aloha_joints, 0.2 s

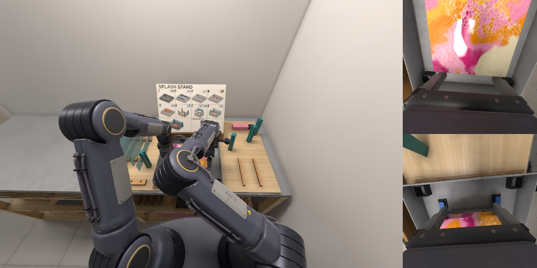R joints -63 80 -75 92 59 67 72, 480 -43 83, -1 -2 -100, -100 2 1, 110. L joints -17 41 -16 99 -14 44 -77, 485 180 83, 0 1 -100, -100 2 0, 110. Torso joints 577. Base. Head 0 47. Camera 53 2 730, 68 0 -73, 0 -100 0
[-0.288, 0.707, -0.281, 1.721, -0.252, 0.771, -1.335, 1.00, -1.106, 1.388, -1.314, 1.608, 1.033, 1.177, 1.253, 1.00, 0.577, 0.000, 0.000, 0.000, -0.001, 0.820]

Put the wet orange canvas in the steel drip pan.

[-0.276, 0.737, -0.273, 1.722, -0.248, 0.741, -1.337, 1.00, -1.101, 1.403, -1.286, 1.609, 1.062, 1.146, 1.251, 1.00, 0.577, 0.000, 0.000, 0.000, -0.001, 0.820]
